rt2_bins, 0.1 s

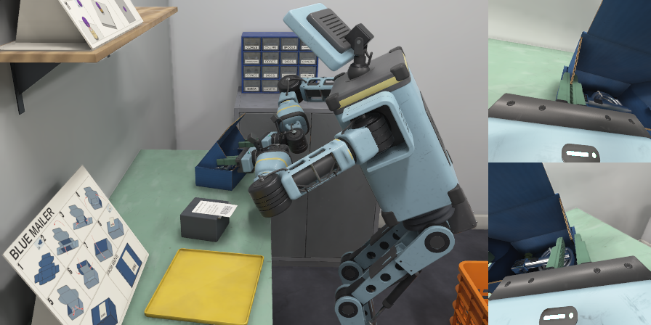R 524 -89 102, 98 -12 -17, -12 -99 -1, 20. L 557 97 100, 98 -5 -17, -4 -100 3, 2. Base. Camera 85 1665 751, 22 -90 -37, -97 -24 0

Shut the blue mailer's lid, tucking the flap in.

0 123 127 129 128 128 128 208 128 128 128 128 128 128 254 128 128 128
